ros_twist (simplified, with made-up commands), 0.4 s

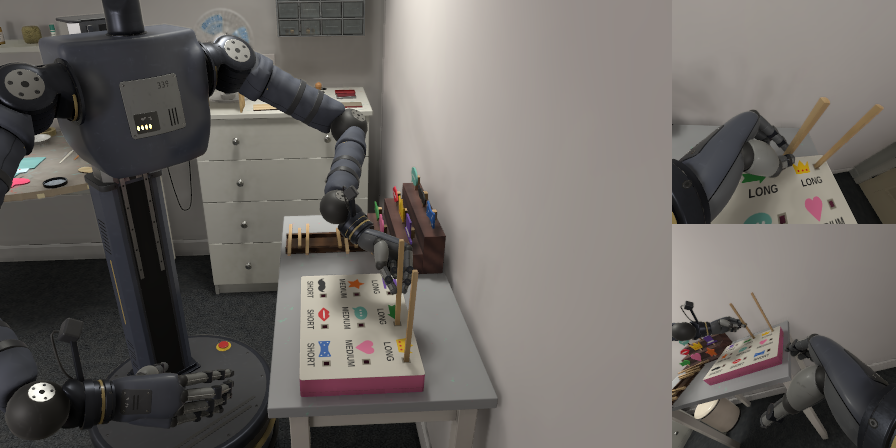R 545 -211 126, -39 80 -46, 88 47 8, 96, tips 15 -12 123, 21 106 124, 4 106 125, -13 107 122, -28 104 102. L 621 200 125, 64 -52 -57, -62 -79 2, 0, tips 16 -37 125, 16 -56 125, 7 -45 63, -10 -43 56, -22 -42 50. Base. Camera 1164 -497 719, -64 62 -46, 70 71 -1

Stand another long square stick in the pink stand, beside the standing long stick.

right_twist: {linear: {x: 0.000, y: 0.000, z: 0.000}, angular: {x: 0.00, y: 0.00, z: 0.00}}
right_gripper: {position: 0.096}
right_thumb: {thumb_x: 0.000, thumb_y: 0.000, thumb_z: 0.000}
right_index: {index_x: 0.000, index_y: 0.000, index_z: 0.000}
right_middle: {middle_x: 0.000, middle_y: 0.000, middle_z: 0.000}
right_ring: {ring_x: 0.000, ring_y: 0.000, ring_z: 0.000}
right_little: {little_x: 0.000, little_y: 0.000, little_z: 0.000}
left_twist: {linear: {x: 0.000, y: 0.000, z: -0.001}, angular: {x: 0.00, y: 0.00, z: 0.00}}
left_gripper: {position: 0.004}
left_thumb: {thumb_x: -0.005, thumb_y: 0.043, thumb_z: 0.010}
left_index: {index_x: -0.006, index_y: -0.039, index_z: 0.010}
left_middle: {middle_x: 0.000, middle_y: 0.000, middle_z: 0.000}
left_ring: {ring_x: 0.000, ring_y: 0.000, ring_z: 0.000}
left_little: {little_x: 0.000, little_y: 0.000, little_z: 0.000}
cmd_vel: {linear: {x: 0.000, y: 0.000}, angular: {z: 0.000}}
